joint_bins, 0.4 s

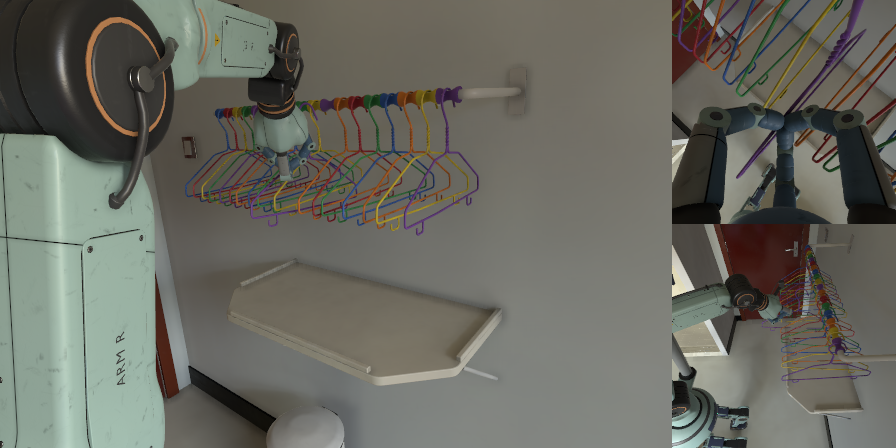R joints -25 -9 86 8 54 102, 457 237 388, 50 43 -75, 25 -90 -34, 0, tips 0 -9 132, 5 6 133, -6 5 132. Torso joints 162. Base. Camera -98 -311 490, 75 60 -27, 61 -79 -7

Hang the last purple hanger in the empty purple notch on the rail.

137 155 71 133 159 124 18 128 128 128 128 128 128 128 128 128 128 128 128 128
